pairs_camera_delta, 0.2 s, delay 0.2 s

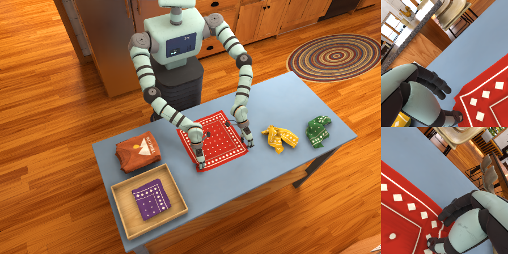R 52 198 1374, -3 57 82, 23 80 -55, 30, tips 13 18 104, 18 61 105, 4 61 105. L 308 95 1423, 3 64 77, -58 -62 53, 31, tips 13 -18 105, 18 -61 106, 4 -61 105. Base. Camera 2098, 3 -57 -82

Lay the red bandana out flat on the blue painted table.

R: position x=+1 y=+2 z=-1 grip=+1 thumb thumb_x=+0 thumb_y=+0 thumb_z=+0 index index_x=+0 index_y=+0 index_z=+0 middle middle_x=+0 middle_y=+0 middle_z=+0 | L: position x=+0 y=+0 z=+0 grip=+1 thumb thumb_x=+0 thumb_y=+0 thumb_z=+0 index index_x=+0 index_y=-1 index_z=+0 middle middle_x=+0 middle_y=+0 middle_z=+0
